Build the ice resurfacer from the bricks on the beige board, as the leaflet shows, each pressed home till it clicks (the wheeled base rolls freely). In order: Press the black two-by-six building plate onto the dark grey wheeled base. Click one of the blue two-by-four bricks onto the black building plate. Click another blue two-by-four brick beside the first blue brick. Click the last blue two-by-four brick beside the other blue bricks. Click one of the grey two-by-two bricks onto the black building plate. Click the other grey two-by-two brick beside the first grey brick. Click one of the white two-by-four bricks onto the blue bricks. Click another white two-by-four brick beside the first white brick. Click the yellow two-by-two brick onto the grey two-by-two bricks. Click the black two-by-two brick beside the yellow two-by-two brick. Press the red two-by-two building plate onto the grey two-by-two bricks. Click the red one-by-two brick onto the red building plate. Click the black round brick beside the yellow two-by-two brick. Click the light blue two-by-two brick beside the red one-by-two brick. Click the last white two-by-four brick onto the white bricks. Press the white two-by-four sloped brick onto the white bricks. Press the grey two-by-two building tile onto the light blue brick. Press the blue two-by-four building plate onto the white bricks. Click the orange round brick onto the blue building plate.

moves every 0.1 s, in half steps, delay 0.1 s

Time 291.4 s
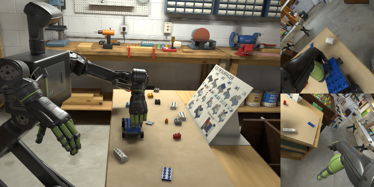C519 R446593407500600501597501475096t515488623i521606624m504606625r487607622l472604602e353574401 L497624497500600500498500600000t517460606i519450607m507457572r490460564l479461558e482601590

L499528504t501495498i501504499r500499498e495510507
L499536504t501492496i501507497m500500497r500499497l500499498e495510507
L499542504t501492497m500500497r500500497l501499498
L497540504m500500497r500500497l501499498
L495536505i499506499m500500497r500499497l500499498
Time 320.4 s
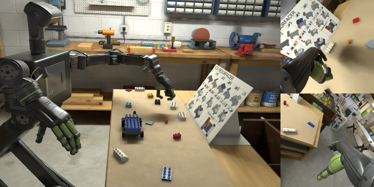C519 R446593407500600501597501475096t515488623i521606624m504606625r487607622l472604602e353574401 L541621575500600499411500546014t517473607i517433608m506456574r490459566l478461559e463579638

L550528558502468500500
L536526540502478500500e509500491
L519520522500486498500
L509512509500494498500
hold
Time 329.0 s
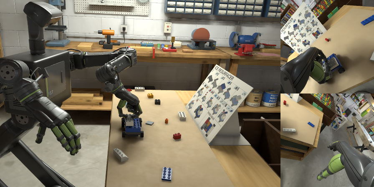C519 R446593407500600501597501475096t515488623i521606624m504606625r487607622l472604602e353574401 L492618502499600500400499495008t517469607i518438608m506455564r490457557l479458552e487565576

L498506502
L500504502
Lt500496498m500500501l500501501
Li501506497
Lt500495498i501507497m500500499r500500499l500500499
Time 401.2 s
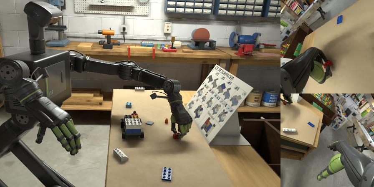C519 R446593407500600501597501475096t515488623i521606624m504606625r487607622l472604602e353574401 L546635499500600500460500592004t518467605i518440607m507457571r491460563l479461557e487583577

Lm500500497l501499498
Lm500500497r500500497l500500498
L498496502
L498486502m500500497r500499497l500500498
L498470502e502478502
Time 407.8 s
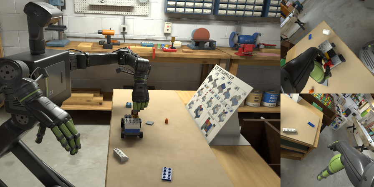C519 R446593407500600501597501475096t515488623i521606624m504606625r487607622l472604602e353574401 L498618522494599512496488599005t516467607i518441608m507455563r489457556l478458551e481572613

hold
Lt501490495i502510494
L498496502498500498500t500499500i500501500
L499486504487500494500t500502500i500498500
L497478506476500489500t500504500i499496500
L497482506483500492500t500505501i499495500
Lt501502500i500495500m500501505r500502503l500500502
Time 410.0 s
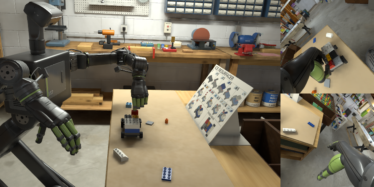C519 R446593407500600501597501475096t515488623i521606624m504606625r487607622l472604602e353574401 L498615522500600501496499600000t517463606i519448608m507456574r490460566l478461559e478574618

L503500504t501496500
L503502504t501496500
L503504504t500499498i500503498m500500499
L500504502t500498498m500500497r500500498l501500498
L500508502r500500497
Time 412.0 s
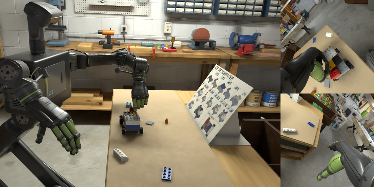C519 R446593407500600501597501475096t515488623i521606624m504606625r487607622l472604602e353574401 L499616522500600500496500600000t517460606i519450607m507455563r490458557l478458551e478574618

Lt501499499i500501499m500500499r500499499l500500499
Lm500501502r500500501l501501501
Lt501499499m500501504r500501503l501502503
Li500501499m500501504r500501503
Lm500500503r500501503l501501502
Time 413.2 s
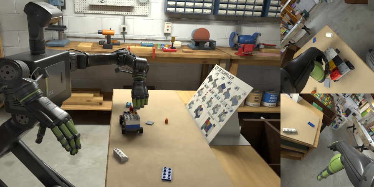C519 R446593407500600501597501475096t515488623i521606624m504606625r487607622l472604602e353574401 L499616522500600500496500600000t517461606i520449607m507456568r490458560l478460555e478574618

L498448533500480500500t500512501i498485501m500500505l501502503
L497452555498466500500t500508500m500500503r500501503l501501503
L498474577498454500500m500500502r500500502e451480571
L498500589500446500500r500500501
L498522593500442500500
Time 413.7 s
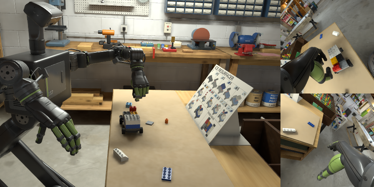C519 R446593407500600501597501475096t515488623i521606624m504606625r487607622l472604602e353574401 L499606533500600500474500596013t517473606i518433608m506456574r490460565l479462559e472569628

L500544589500444500500i500501500
L499566583500448502500
L499574567500458502500
L500572544502472500500
L501560522502486500500
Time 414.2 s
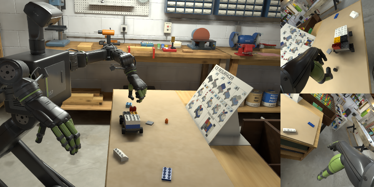C519 R446593407500600501597501475096t515488623i521606624m504606625r487607622l472604602e353574401 L499619555500600499432500573013t517473606i518433608m506457574r490459566l479461559e455574645

L499542508
L500522502500498500500
L500508502
hold
hold
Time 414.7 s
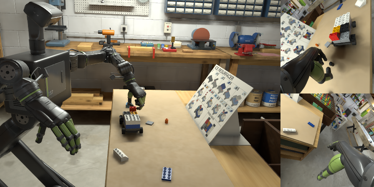C519 R446593407500600501597501475096t515488623i521606624m504606625r487607622l472604602e353574401 L499629558500600500427500568013t517473606i518433608m506457574r490459566l479461559e453577646

L500498500
hold
hold
L502498500
hold
hold
L500500500
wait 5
L499508496
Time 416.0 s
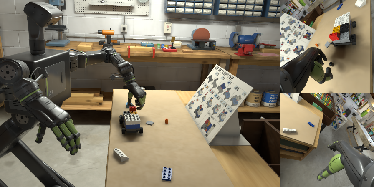C519 R446593407500600501597501475096t515488623i521606624m504606625r487607622l472604602e353574401 L499629558500600500427500568013t517473606i518433608m506457574r490459566l479461559e454577646

L497518490
L497524492
L499526496
L500518500
L500510502
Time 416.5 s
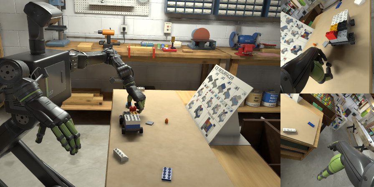C519 R446593407500600501597501475096t515488623i521606624m504606625r487607622l472604602e353574401 L498634556500600500427500568013t517473606i518433608m506457574r490459566l479461559e455578645

hold
hold
hold
Lt500495500i500505500
hold
Li500505500
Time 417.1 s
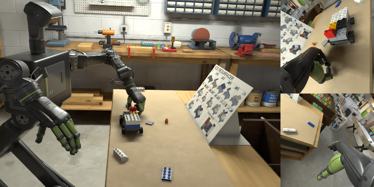C519 R446593407500600501597501475096t515488623i521606624m504606625r487607622l472604602e353574401 L498635556500600500427500568012t517472606i518434608m506457574r490459566l479461559e455579645

Li501505500
Lt500499500i501505500
Li500503500
Lt500500499i500502498m500500499
Lt501496498i501504497m500500497r500500497l500499498
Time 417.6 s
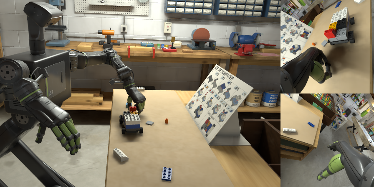C519 R446593407500600501597501475096t515488623i521606624m504606625r487607622l472604602e353574401 L499635556500600500427500568005t517468606i518440609m506457574r490459566l479461559e455579645

Lt501494497i501506496l501500497
Lm500500497r500500497l501500497
Lt500493498i501508497m500500497r500500497l501500497
Lm500500497r500500497
Lm500500497r500500497l500500498
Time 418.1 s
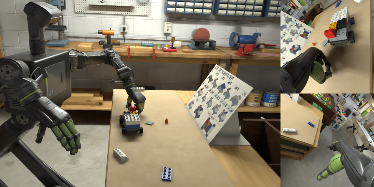C519 R446593407500600501597501475096t515488623i521606624m504606625r487607622l472604602e353574401 L498635556500600500427500568004t518467606i518441608m506457570r490459562l479461556e455579645

Lt500493497m500500497r500500497l500500498
hold
Lm500500497r500499497l500499498
hold
L498500502
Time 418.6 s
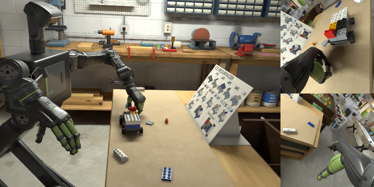C519 R446593407500600501597501475096t515488623i521606624m504606625r487607622l472604602e353574401 L498635556500600500427500568003t518467606i518441608m506457566r490459558l479461553e455579645

Lm500499498r499499499l500499499
L500502502
hold
Lm500499499r500499499l500499500
L500498502
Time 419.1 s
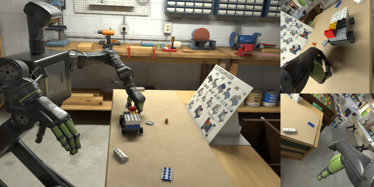C519 R446593407500600501597501475096t515488623i521606624m504606625r487607622l472604602e353574401 L498635556500600500427500568004t518467606i518441608m506456563r490458556l478459551e455579645

L500488502e502488498
L500470500
L499440496
L499418490
L498404470
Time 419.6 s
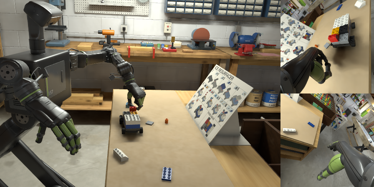C519 R446593407500600501597501475096t515488623i521606624m504606625r487607622l472604602e353573401 L498626556500600500427500568004t518467606i518441608m506455562r490457556l478458551e455576645

L495404446
L494416424
L492434410e569460426
L491460406500498500500e566462417
L492488412
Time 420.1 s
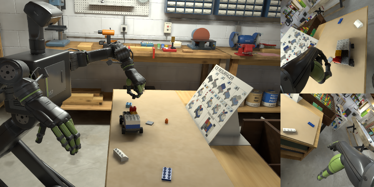C519 R446593407500600501597501475096t515488623i521606624m504606625r487607622l472604602e353573401 L496605538500600500427500568004t518467606i518441608m506455562r490457556l478458551e468568633

L493516432
L497536460
L498536484
L500524498
L498510502
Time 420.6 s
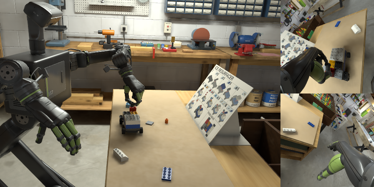C519 R446593407500600501597501475096t515488623i521606624m504606625r487607622l472604602e353574401 L495611525500600500426500567004t518467606i518441608m506455562r490457556l478458551e477567619

hold
hold
hold
L500498502
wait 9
L500502502499500496500
L500508500497500492500
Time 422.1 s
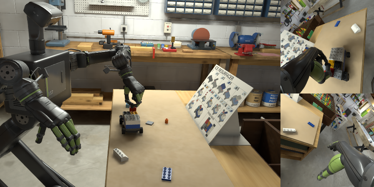C519 R446593407500600501597501475096t515488623i521606624m504606625r487607622l472604602e353574401 L495612525500600500426500568004t518467606i518441608m506455562r490457556l478458551e477568619

L496516501
L496520503
L498516502500500498500
L502510502
L504506503t501494497i502509495
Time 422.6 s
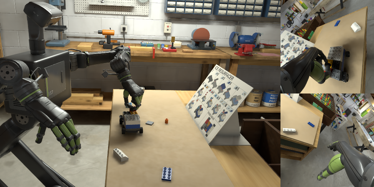C519 R446593407500600501597501475096t515488623i521606624m504606625r487607622l472604602e353574401 L495616524504600499426504568004t518467606i518441608m506455562r490457556l478458551e477570619

L504504503
L500502502
hold
hold
L498500502
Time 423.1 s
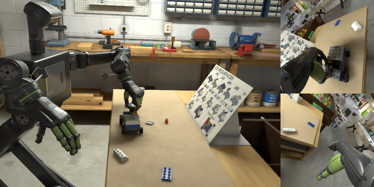C519 R446593407500600501597501475096t515488623i521606624m504606625r487607622l472604602e353574401 L496617524504600499426504568004t518467606i519441608m506455562r490457556l478458551e477571619

hold
hold
hold
L498504502
L498508502
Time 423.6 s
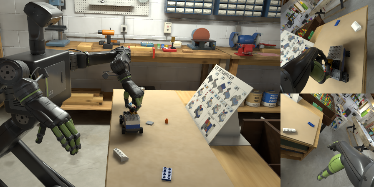C519 R446593407500600501597501475096t515488623i521606624m504606625r487607622l472604602e353574401 L496617524504600499426504568004t518467606i519441608m506455562r490457556l478458551e477571619

L498510502
L500508502
hold
hold
L498502502
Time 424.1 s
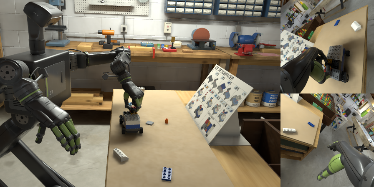C519 R446593407500600501597501475096t515488623i521606624m504606625r487607622l472604602e353574401 L496618524504600498426504568004t518467606i519441608m506455562r490457556l478458551e478572619

L498496502
hold
hold
hold
hold
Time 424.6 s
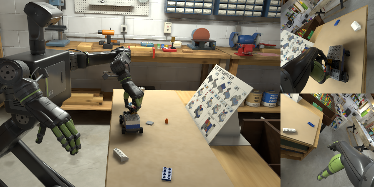C519 R446593407500600501597501475096t515488623i521606624m504606625r487607622l472604602e353574401 L495618524504600499426504568004t518467606i519441608m506455562r490457556l478458551e478571619

Lt500495498i501507496
L500496502t500498499i500502499
Lt500501500i500499500
Lt500504500i500497500
Lt500506500i500495499
Lt499507500i499492499m500501505r500500503l501502502
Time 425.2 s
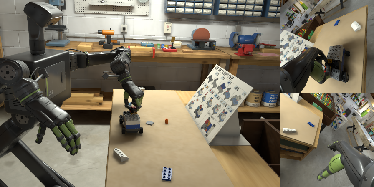C519 R446593407500600501597501475096t515488623i521606624m504606625r487607622l472604602e353574401 L495617524504600499426504568007t518468606i518439609m506455562r490457556l478458551e478571619

Lt499503500i499494499m500502507r500501504l501503503
Li499497500m500501508r500502507l501502505
Lm500500506r500501504
Li500501500m500500505r500500504
L500496502r500500502l500500502
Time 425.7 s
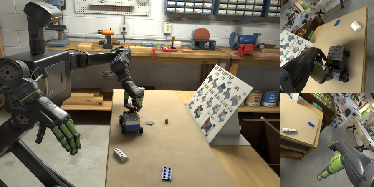C519 R446593407500600501597501475096t515488623i521606624m504606625r487607622l472604602e353574401 L495617524504600499426504568015t517474606i517432608m506456571r490459562l479461556e478571619

L498482502r500500502e500486498
L499468506r500500502l500500502e496476503
L498456518500506500500
L497454539500516502500r500501501l500500502
L492468574500532502500
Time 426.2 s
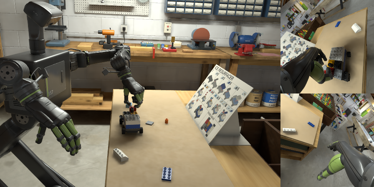C519 R446594407499600501597501475096t515488623i521606624m504606625r487607622l472604602e353574401 L495612526504600499427504569014t517474606i517433607m506457574r490459565l478461559e476568621

L488490607500546502500
L488510621500554502500
L488522623501556504500
L490534620503556504500
L489540616502554502500
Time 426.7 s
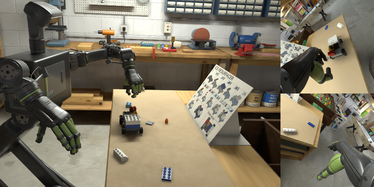C519 R446593407500600501597500476096t515488623i521606624m504606625r487607622l472604602e353574401 L493610552502600498460502592014t517474606i517433607m506457574r490460566l478461560e455572645

L490548608502550502500
L491552598502546502500
L492554578502536500500
L495550553502526500500
L498538529502516500500
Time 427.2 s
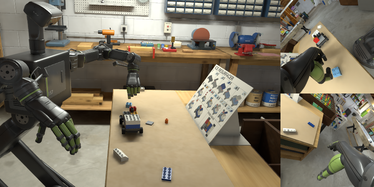C519 R446593407500600501597501475096t515488623i521606624m504606625r487607622l472604602e353574401 L490623579500600499502501600014t517474606i517433607m506457574r490460566l478461560e439576654

L500524512
L501512504
hold
hold
hold
